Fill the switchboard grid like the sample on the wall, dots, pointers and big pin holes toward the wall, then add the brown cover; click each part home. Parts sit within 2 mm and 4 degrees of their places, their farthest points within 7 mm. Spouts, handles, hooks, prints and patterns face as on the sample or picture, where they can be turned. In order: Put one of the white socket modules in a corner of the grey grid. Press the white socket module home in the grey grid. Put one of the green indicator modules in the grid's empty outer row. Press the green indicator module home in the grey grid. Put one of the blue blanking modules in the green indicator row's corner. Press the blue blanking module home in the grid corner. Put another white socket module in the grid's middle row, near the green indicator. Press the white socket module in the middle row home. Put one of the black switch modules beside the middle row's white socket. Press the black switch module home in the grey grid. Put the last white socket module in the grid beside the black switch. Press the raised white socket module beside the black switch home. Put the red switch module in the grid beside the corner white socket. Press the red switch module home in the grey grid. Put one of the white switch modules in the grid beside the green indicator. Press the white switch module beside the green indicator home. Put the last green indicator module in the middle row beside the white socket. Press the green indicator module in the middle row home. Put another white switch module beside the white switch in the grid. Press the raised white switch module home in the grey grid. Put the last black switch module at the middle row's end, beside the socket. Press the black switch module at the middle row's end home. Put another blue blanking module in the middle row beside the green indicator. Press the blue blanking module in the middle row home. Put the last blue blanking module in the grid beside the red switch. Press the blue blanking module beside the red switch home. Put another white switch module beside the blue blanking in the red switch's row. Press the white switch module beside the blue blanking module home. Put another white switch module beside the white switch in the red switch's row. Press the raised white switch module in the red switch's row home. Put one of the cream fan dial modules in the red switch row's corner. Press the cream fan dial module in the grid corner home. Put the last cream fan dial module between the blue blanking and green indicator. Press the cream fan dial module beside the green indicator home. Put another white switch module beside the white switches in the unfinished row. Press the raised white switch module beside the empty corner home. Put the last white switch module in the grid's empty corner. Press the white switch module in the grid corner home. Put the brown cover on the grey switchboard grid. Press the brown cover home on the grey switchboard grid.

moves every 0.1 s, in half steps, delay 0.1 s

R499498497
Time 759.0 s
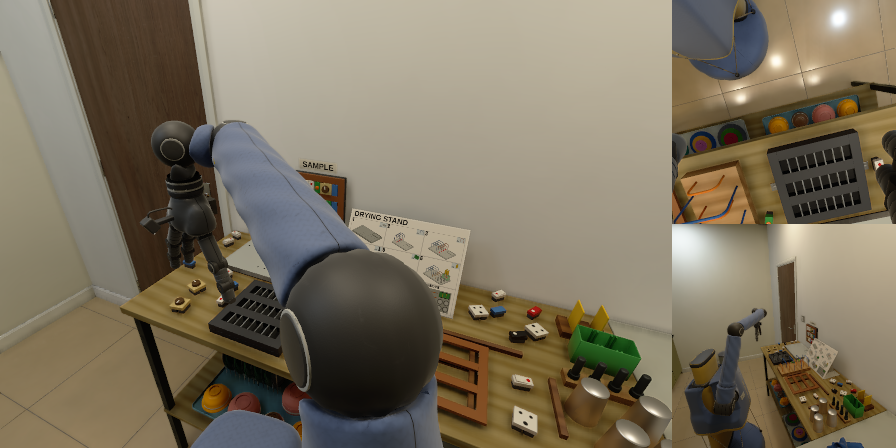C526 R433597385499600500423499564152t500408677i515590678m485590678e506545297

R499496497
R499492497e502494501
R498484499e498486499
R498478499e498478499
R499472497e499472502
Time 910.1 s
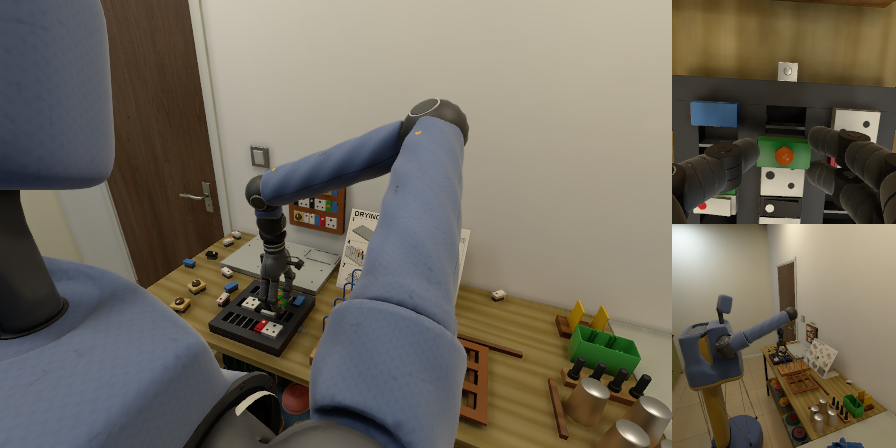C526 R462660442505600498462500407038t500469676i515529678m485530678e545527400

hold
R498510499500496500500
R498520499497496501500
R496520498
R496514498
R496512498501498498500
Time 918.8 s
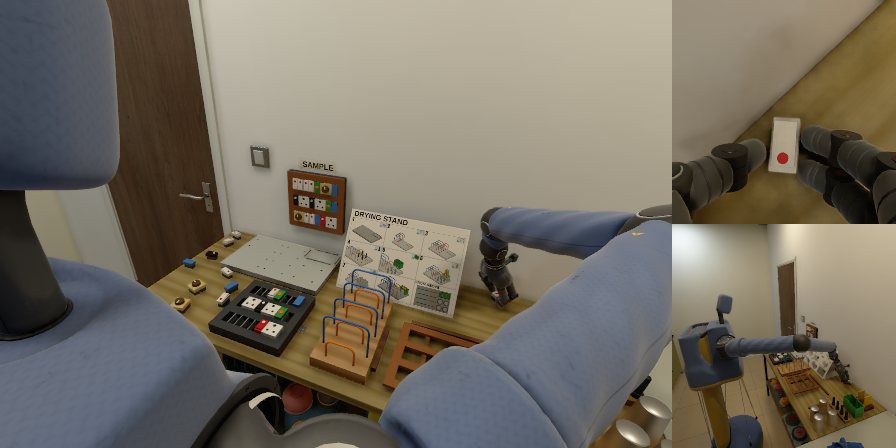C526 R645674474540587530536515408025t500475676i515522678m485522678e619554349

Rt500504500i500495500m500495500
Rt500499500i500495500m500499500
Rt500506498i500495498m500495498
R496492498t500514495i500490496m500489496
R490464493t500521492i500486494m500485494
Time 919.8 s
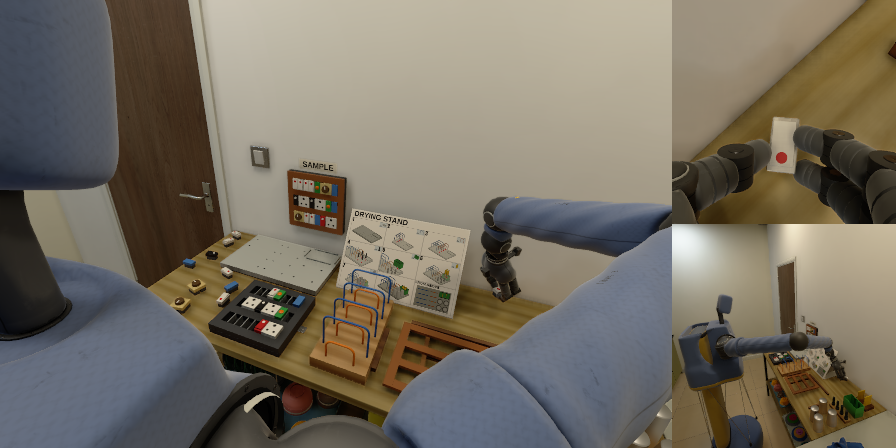C526 R639662463540586531537516409017t500479676i515517678m485519678e623547339

R480542443e528546458
R489554472497498501500
R493546492498498499500
R495526497
R496512498
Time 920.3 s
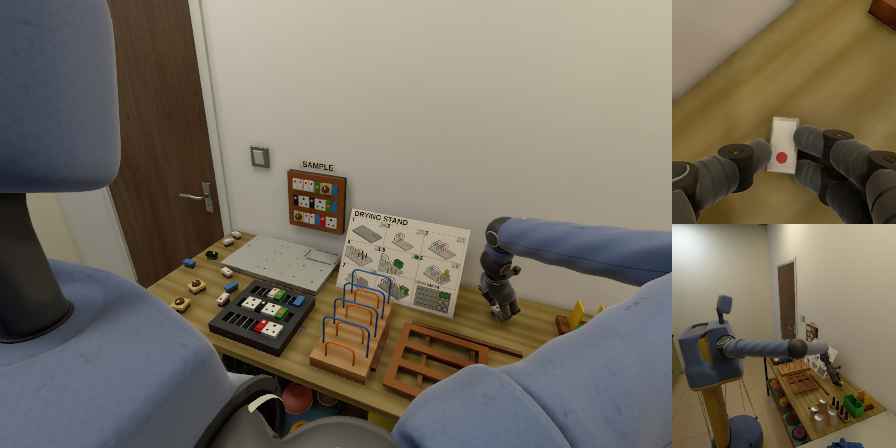C526 R636673454539586532539515409016t500479676i515517678m485519678e629554331

R497506496
R499504497
hold
hold
R498498499500500500500
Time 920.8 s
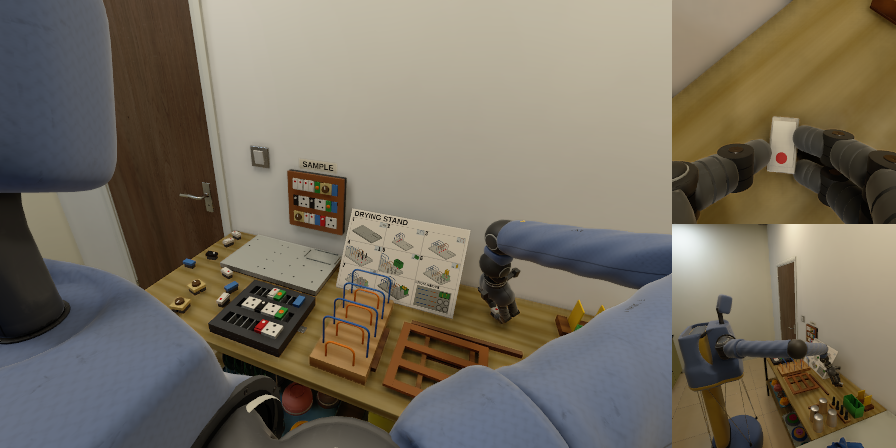C526 R636674454539586532539516409016t500478676i515516677m485519678e629555331

hold
R498498499
hold
R496496498
hold
R498496499
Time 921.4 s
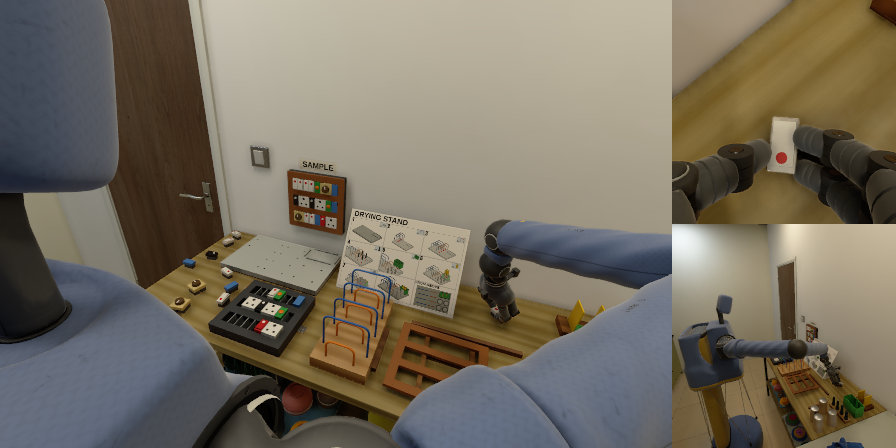C526 R636674454539586532539516409016t500479676i515516677m485519678e629555330

hold
Rt500518493i500488496m500483493
R498498499t500509497i500494498m500492497
R498502499t500499500i500500499m500500501
Rt500498500i500502500m500502500
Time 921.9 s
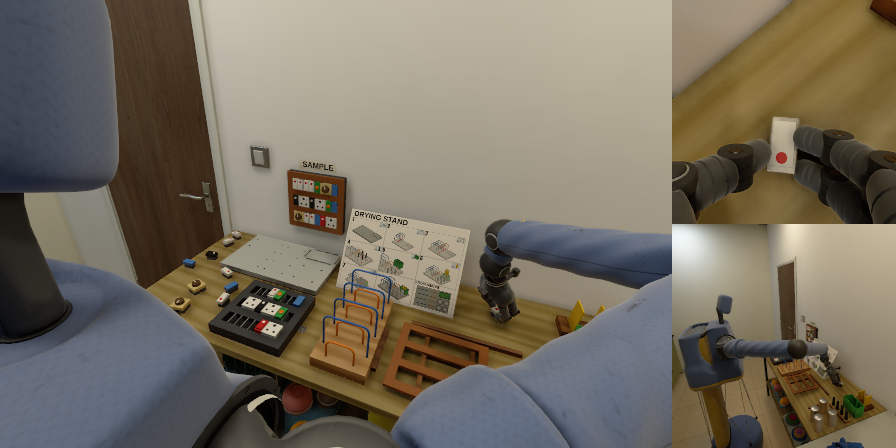C526 R636674454539586532539516409017t500478676i515517677m485519678e629555330

R496502498t500498500i500503500m500503500
Rt500497500i500504501m500504500
Rt500492500i500512501m500510500
Rt500488500i500515501m500513500
Rt500492500i500511500m500514500
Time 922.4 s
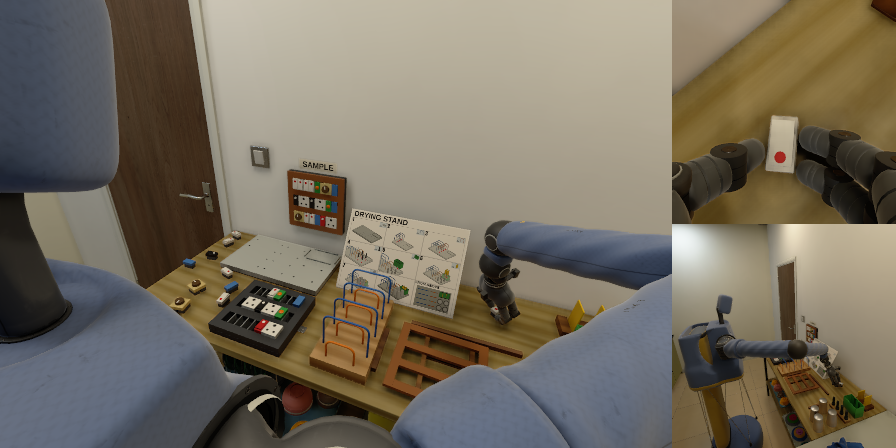C526 R636674454539586532539516409030t500471676i515524678m485523678e629555331

Rt500497500m500513500
R499498497t500501500i500501500m500511500
hold
Rm500507501
R498496499
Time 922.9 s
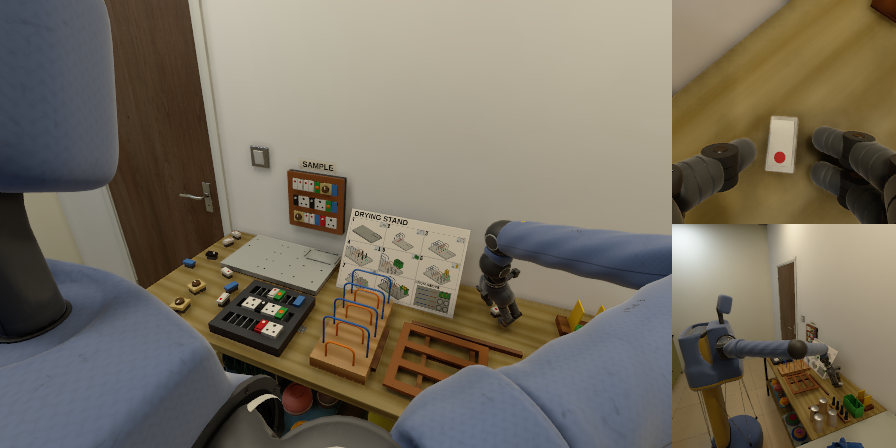C526 R636674454539586532539516409044t500466676i515532678m485534677e629555330

Rm500505502
R498496499500500500500m500504502
R496496498m500502502
R494488495
R486474488m500501501
R485462490m500498500
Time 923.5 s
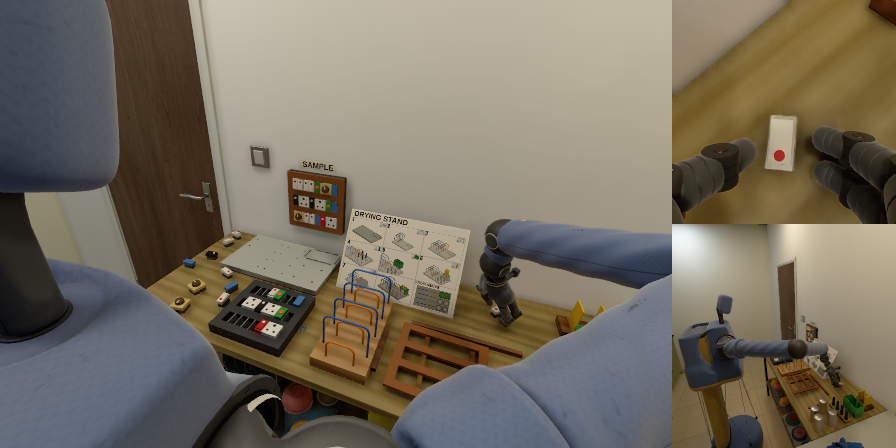C526 R636673453539586532539515409046t500466676i515532678m485537679e629555330

R489456495m500496499
R495466497m500495499
hold
Rm500498500
hold
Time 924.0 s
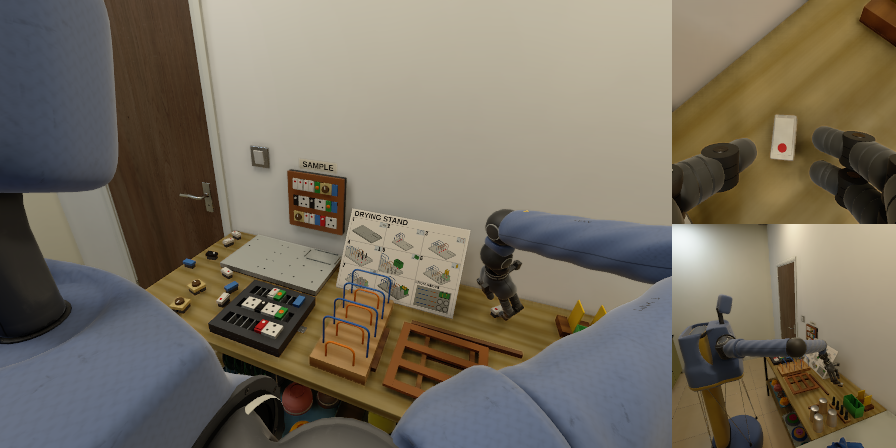C526 R634666452539586532539516409044t500466676i515532678m485533678e630551328

hold
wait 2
R498494499
hold
hold
R496494498499502502500t500499500i500501500m500501500
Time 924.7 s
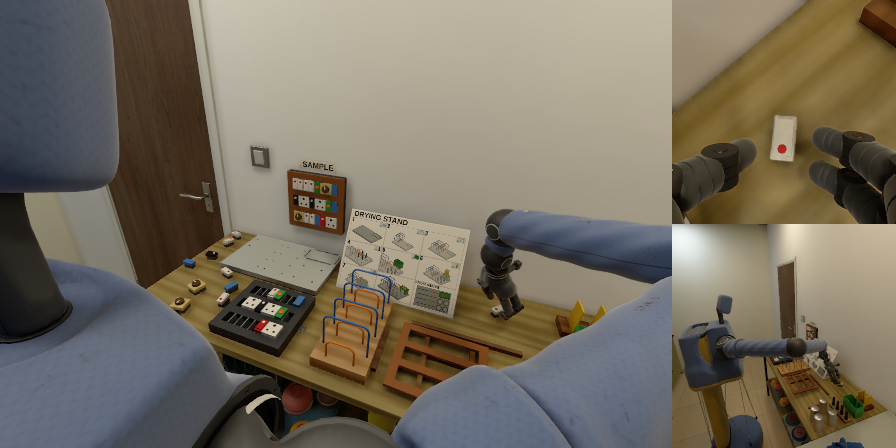C526 R634666452539586532539516409043t500466676i515532678m485532678e630551328

R495486497498508508500t500491500i500509500m500510500
R495476497496514516500t500487500i500513500m500513500
R500480500494518521500t500489500
R506488505492522525500
R511494510491526527500
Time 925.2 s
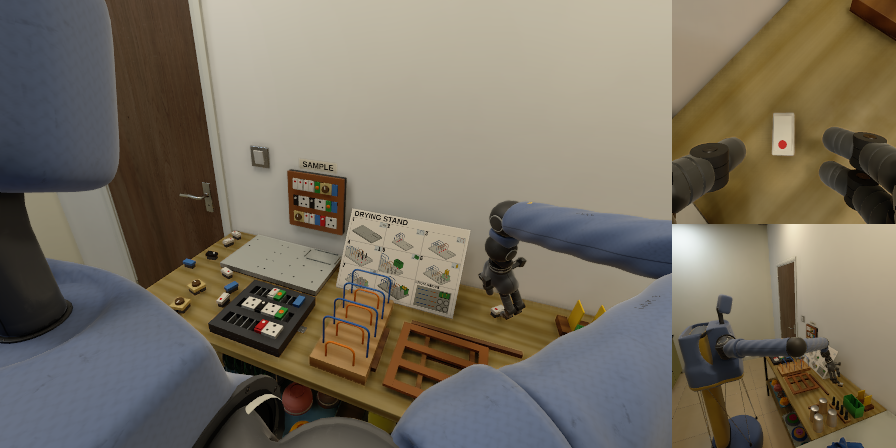C526 R634663452533591527530517406064t500456677i515542678m485543678e629551329

R511496510492526525500
R511496510490526524500
R510496507488526523500
R509498509487526520500
R510502507487526520500e470510559
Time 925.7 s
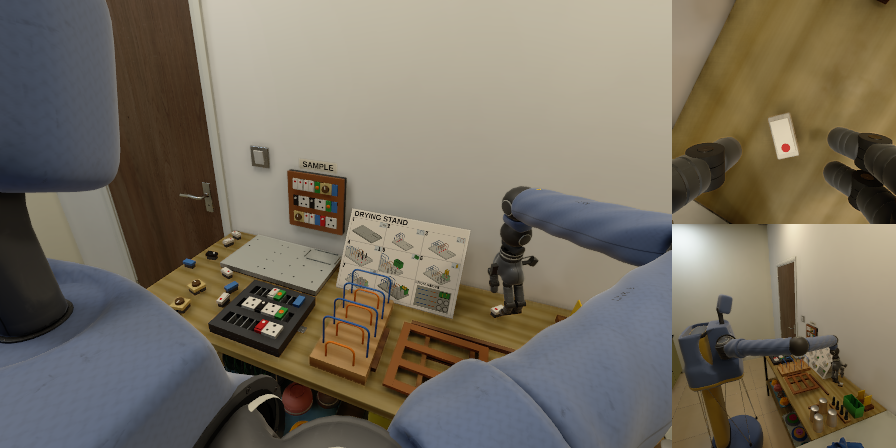C526 R637663454515598513504512401068t500454677i515545678m485545678e626553337

R506506505487526520500e465504565
R503506504486530518500e462506566
R499502502492552512500
R498498499497574505500
R497498496500586500500e497516510
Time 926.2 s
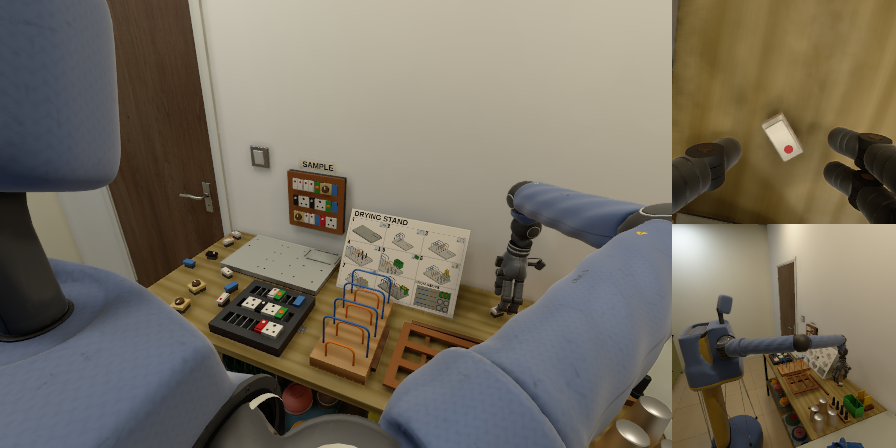C526 R638665455500600500472500404069t500454677i515545678m485545678e619554350

R499496497498590499500e491500513
R496494500498590499500
R496494500498584499500e495512511
R496498498498554499500
hold
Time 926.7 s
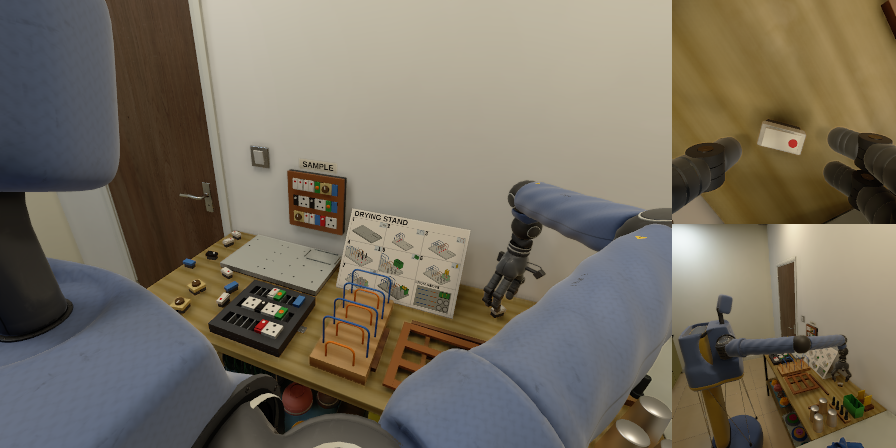C526 R638665455500600500412500452069t500454677i515545678m485545678e619556350

hold
hold
R498512499501504498500t500504500i500496500m500496500e493500510
R499528502501508498500t500505500i500495500m500495500e489502517
R499532502500506500500t500505500m500495500e489510517
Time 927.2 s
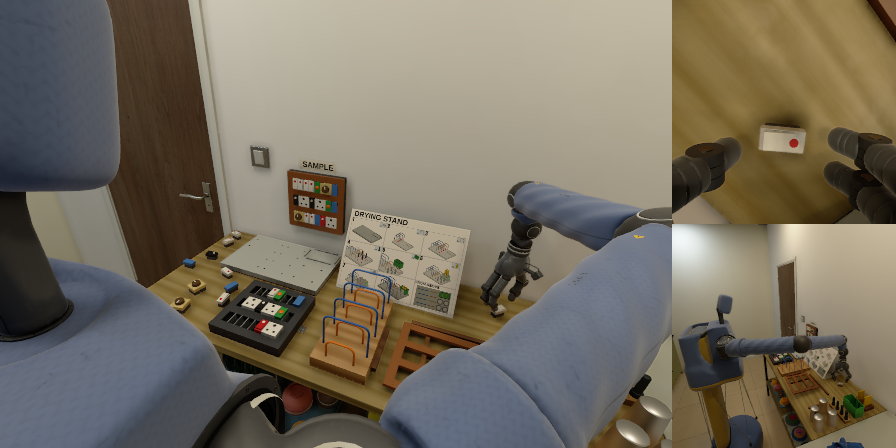C526 R639666455500600500408500461068t500454677i515545678m485544678e619555350

R498524499t500505500i500495500m500495500
R499516497t500505500i500495500m500495500
R497508496t500505500i500495500m500495500
Rt500505500i500495500m500495500
R496498498t500505500i500495500m500495500
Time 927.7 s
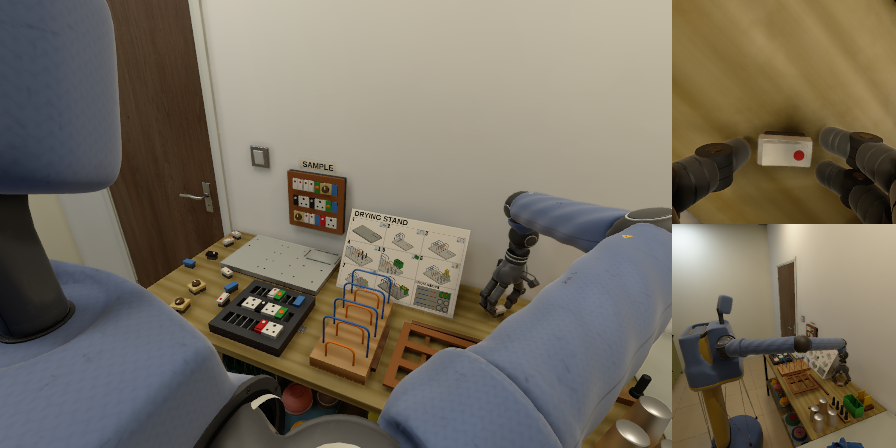C526 R639673455500600500407500464053t500462677i515537678m485537678e618557352

Rt500505500i500495500m500495500
Rt500505500i500495500m500495500
Rt500505500i500495500m500495500
Rt500500499i500495500m500499500
R496490498500498500500t500507498i500495499m500494499
R496456498500488500500t500515496i500490497m500488497
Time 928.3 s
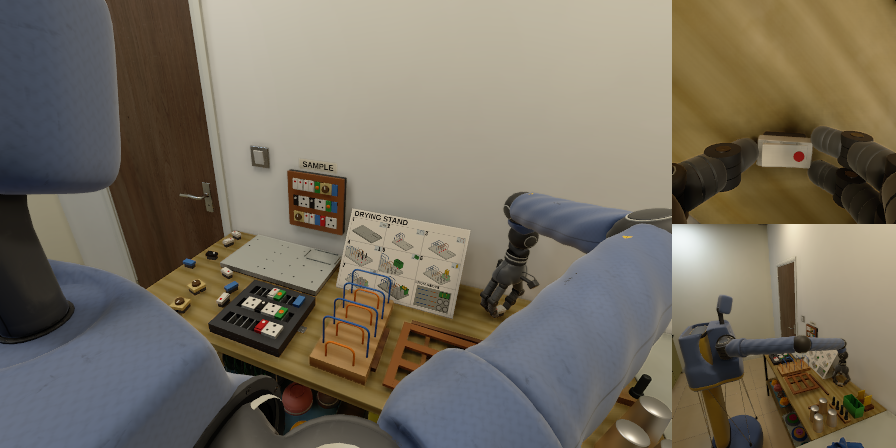C526 R639673455500600500407500464041t500467677i515531678m485531679e618557352

R495416497500476500500t500523493i500485495m500484495
R489390495500466500500t500521493
R480388494500462500500t500521493i500484495m500483495
R469390495500460500500
R456396498500460500500e478424500
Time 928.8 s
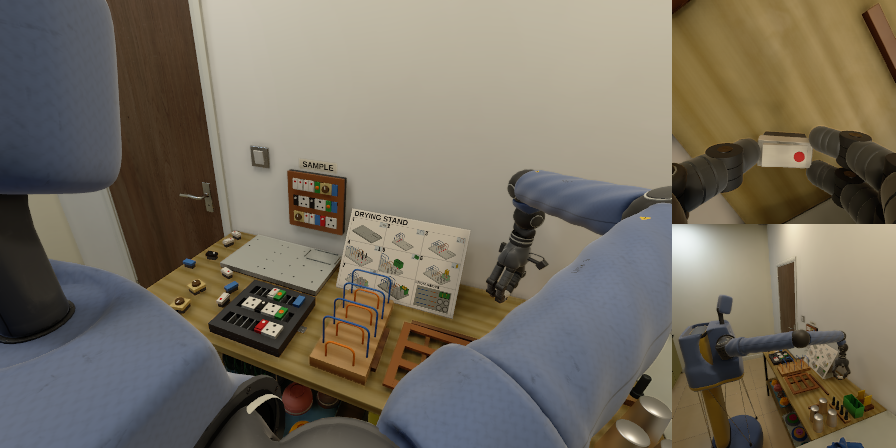C526 R637654455500600500417500444038t500469676i515529678m485530678e617545349

R440406499500460500500e470416505
R426414500500462500500e471430508
R410432501499462502500e476452508
R402446502499460502500
R396460501499460502500
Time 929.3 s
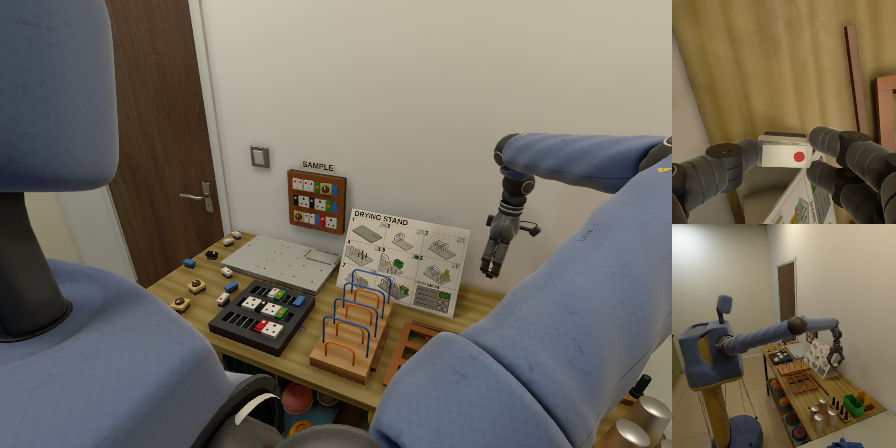C526 R621631455500600501442501419038t500469676i515529678m485530678e612526346

R392470501499460502500
R388480504500462500500
R385490504500462500500
R386496503499460502500e472486528
R387498505499460502500
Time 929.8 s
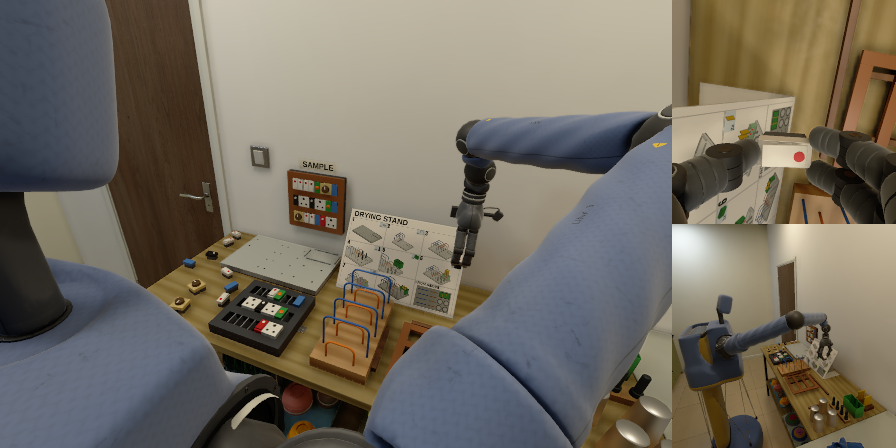C526 R593625456501600501474501403038t500469676i515529678m485530678e607519349

R387498505499460502500
R388500504499462502500
R388502504499462502500
R386502503501460503500e463490537
R386502503502460501500
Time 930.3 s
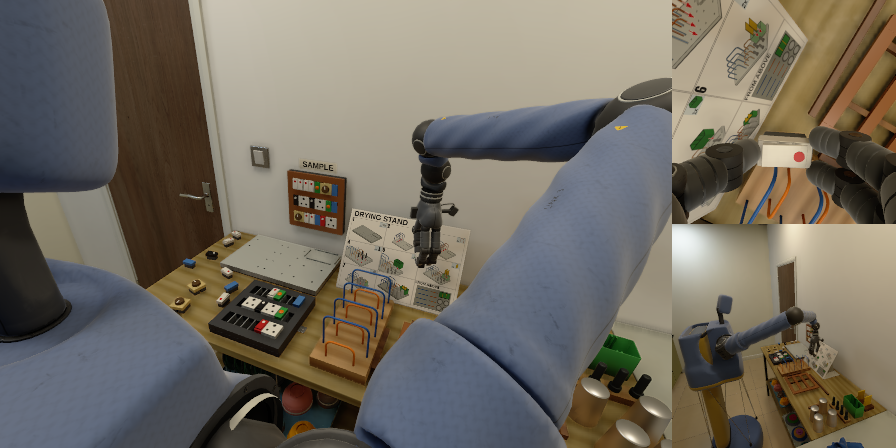C526 R565626457500600500510500400038t500469676i515529678m485530678e599515357

R388502504500462500500
R388504504499462502500
R387504505499460502500
R388504504501460503500e450494542
R388506504502460501500
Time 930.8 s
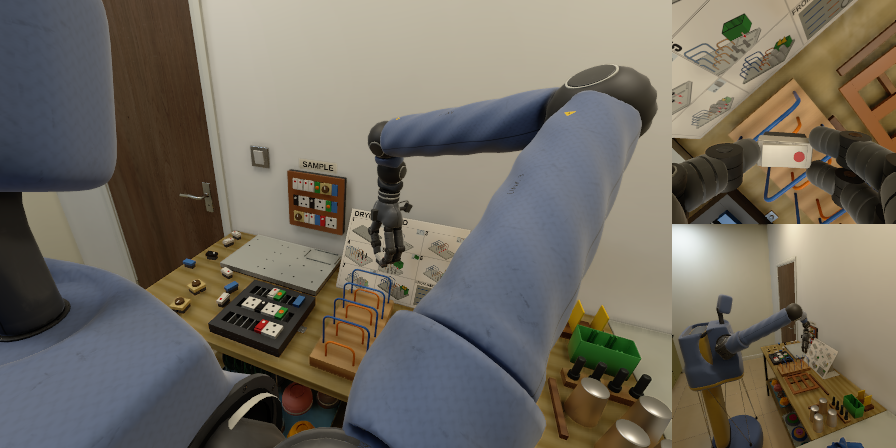C526 R536627459500600500544500410038t500469676i515529678m485530678e587512367

R388506504502460501500
R388506504499460502500
R388508504499462502500
R388508504502462501500e435498543
R388510504502460501500e439510545
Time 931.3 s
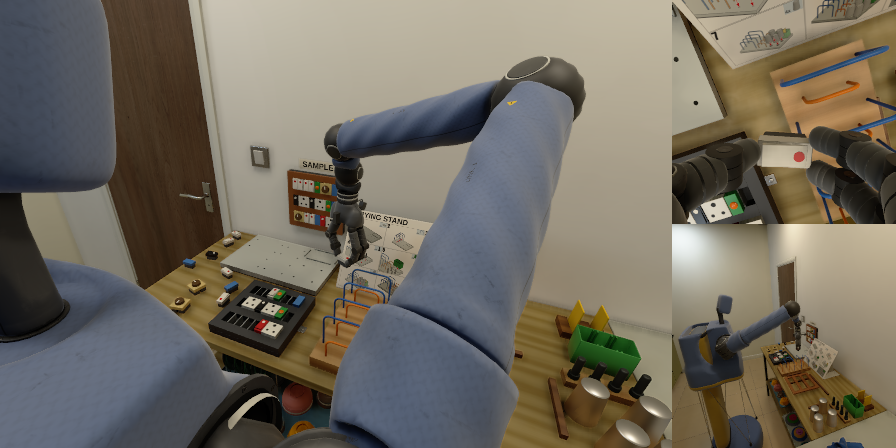C526 R507630460500600500573500432038t500469676i515529678m485530678e571510378

R388510504501460503500e438516547
R390516504499462502500e432518546
R391518507500462500500
R391524507502460501500
R391528507502460501500
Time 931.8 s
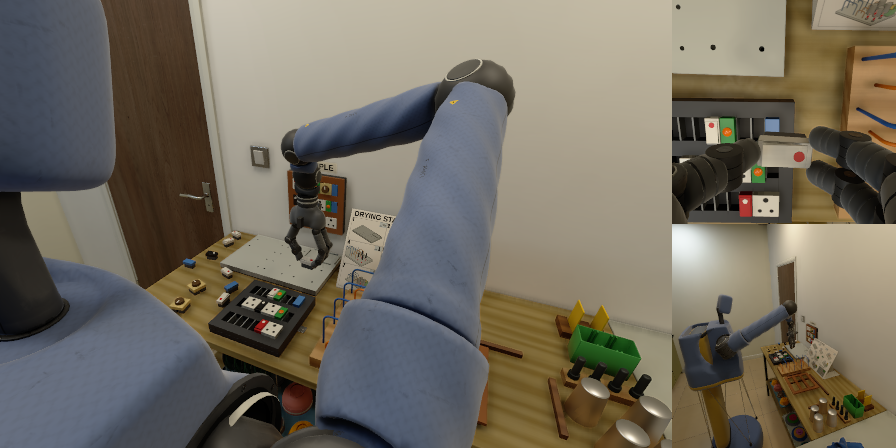C526 R479634462500600500592500461038t500469676i515529678m485530678e552511390

R395536507501462503500
R402546511501462503500
R415562513502460501500
R426574514502462501500
R449574512502466501500
